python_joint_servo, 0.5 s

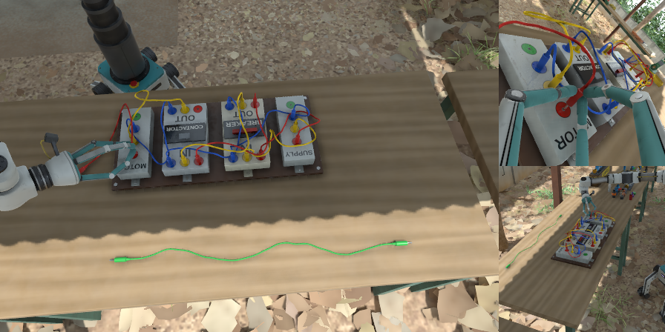R joints 81 51 -71 36 147 -91 -15, 697 -373 87, 21 91 -36, 97 -16 17, 7, tips 0 -15 199, 7 4 198, -6 4 198. Torso joints 277. Base. Camera 1236 -495 876, -30 32 -90, 76 65 -2
arm.servo_j([1.413, 0.887, -1.242, 0.627, 2.568, -1.597, -0.259])
arm.gripper.move(0.007)
arm.move_thumb(0.000, -0.015, 0.199)
arm.move_index(0.007, 0.004, 0.198)
arm.move_middle(-0.006, 0.004, 0.198)
torso.move(0.277)
base.move(0.000, 0.000, 0.000)

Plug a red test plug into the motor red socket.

arm.servo_j([1.377, 0.855, -1.106, 0.556, 2.459, -1.657, -0.262])
arm.gripper.move(0.000)
arm.move_thumb(0.000, 0.000, 0.194)
arm.move_index(0.003, -0.005, 0.195)
arm.move_middle(-0.005, -0.004, 0.197)
